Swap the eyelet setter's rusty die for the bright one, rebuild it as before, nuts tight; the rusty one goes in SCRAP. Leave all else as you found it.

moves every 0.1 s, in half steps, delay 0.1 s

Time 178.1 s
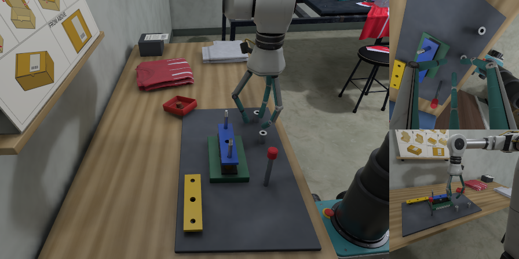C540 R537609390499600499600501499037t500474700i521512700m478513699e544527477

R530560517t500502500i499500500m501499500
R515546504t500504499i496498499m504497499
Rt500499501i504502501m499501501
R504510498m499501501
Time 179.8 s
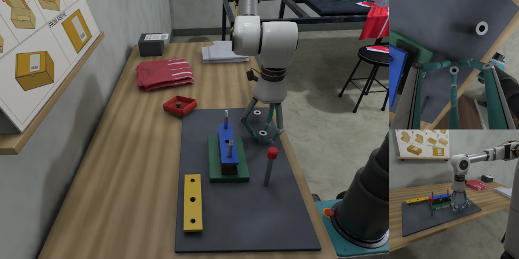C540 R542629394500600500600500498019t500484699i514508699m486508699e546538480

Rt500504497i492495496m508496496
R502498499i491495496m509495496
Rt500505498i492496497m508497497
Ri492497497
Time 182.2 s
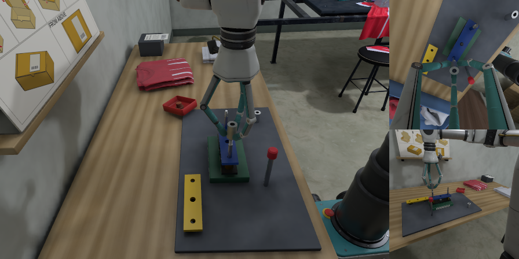C540 R514595362500600500600500499017t500484698i513507698m488507698e535522449

hold
hold
R502500499
R500502500
R501506502
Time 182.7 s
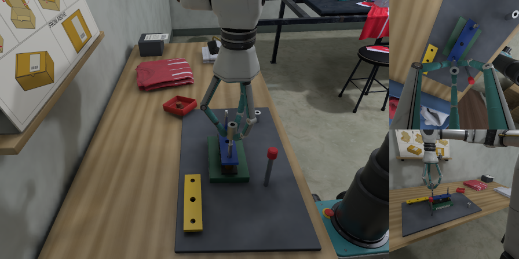C540 R514596362500600500600500499017t500484698i513507698m488507698e535522449

R500512500
R502522499
R504534498
R504550498
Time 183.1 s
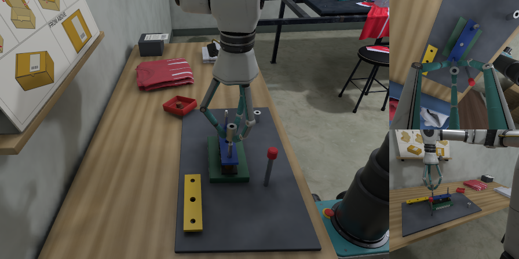C540 R514598362500600500600500498017t500484698i513507698m488507698e535523449

R504564498
R502562499
R501552497
R502536499
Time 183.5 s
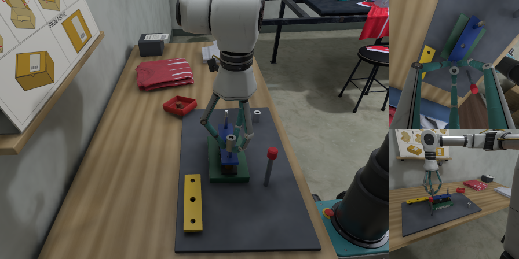C540 R514607362500600500600500499017t500484698i513507698m488507698e535527449

R504522498
R502510499
hold
hold
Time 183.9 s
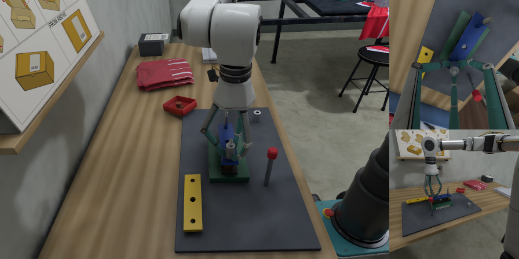C540 R514612362500600500600500499017t500484698i513507698m488507698e535530449

Rt500503500i490497497m508496497
hold
hold
R504500498t500502500i495498499m505499499
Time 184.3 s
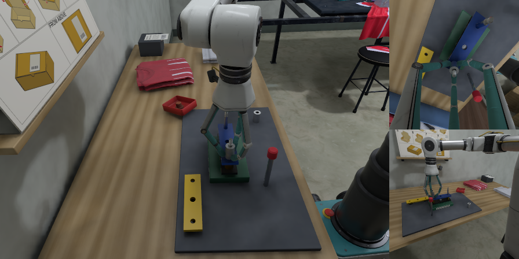C540 R514612362500600500600500499017t500484698i513508698m487507698e535530449

Rt500500499i500499500m500501500
Rt500499500i501500500
R502494499t500498500i501501500m499501500e499492498
R501474497t500498500i502501500m498501500
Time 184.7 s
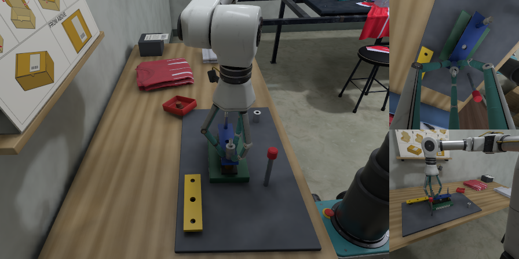C540 R514612362500600500600500499019t500483698i514508699m486507699e535530449

R502446499t500497500i502501500m498502500
R510418511t500495500i506503500m494504500
R519408531t500497501i503502501m496502501
R535428565t500498501i503502501m497502501
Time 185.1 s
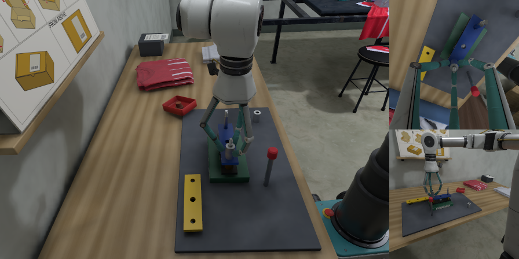C540 R515606363500600500600500499027t500479699i517509699m483510699e535526449

R551458598
R562482621t500499500
R567494632m499500500
R570498633
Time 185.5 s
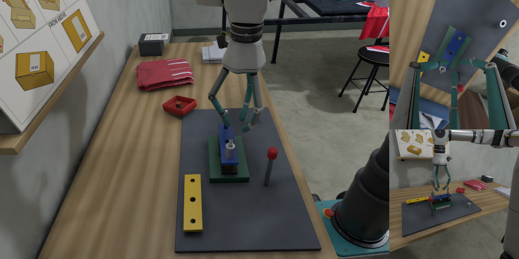C540 R521597376500600499600500499033t500477699i520511700m480512700e539522463

R570502633502498499500
R569512631e579508629
R567526628e587514627
R563548619e589522613
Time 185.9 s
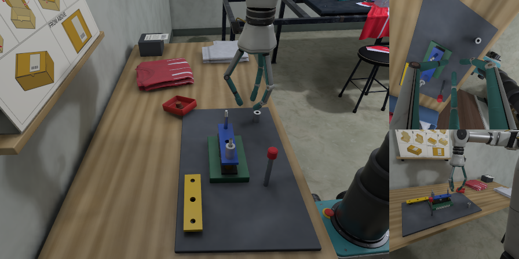C540 R533598400499600499600501499034t500477699i520511700m480511700e552523490

R556570604
R544588579
R531596552
R516580525
